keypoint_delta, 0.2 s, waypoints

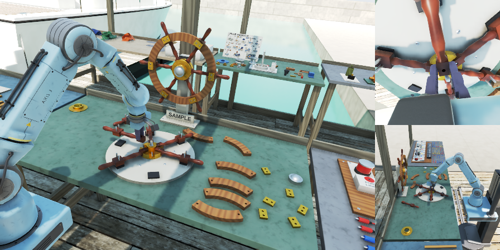R -162 564 904, 3 100 9, 36 -10 93, 21. Base. Camera 651, 4 48 88, 100 -8 0

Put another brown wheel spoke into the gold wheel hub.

R509510498508498521492502482 B500500500
